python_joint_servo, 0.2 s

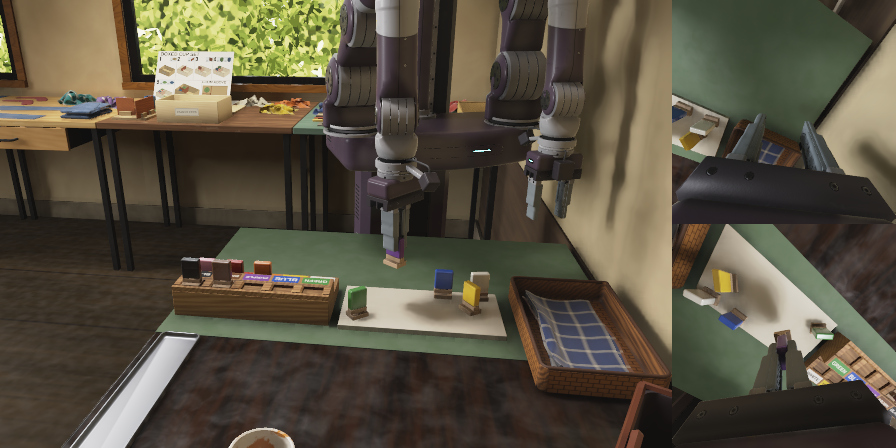R joints -1 42 -11 143 13 5 137, 344 -181 140, 2 2 -100, 50 -87 -1, 12. L joints -8 -3 52 121 0 11 5, 276 161 146, 0 0 -100, 5 100 0, 50. Torso joints 671. Base. Camera 1214 -479 525, -91 20 -36, 21 98 0
right.servo_j([-0.010, 0.727, -0.190, 2.500, 0.234, 0.090, 2.394])
right.gripper.move(0.012)
left.servo_j([-0.131, -0.056, 0.900, 2.111, -0.005, 0.187, 0.086])
left.gripper.move(0.050)
torso.move(0.671)
base.move(0.000, 0.000, 0.000)

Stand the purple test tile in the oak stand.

right.servo_j([0.157, 0.704, -0.194, 2.516, -0.016, 0.106, 2.328])
right.gripper.move(0.009)
left.servo_j([-0.131, -0.013, 0.846, 2.142, -0.007, 0.170, 0.088])
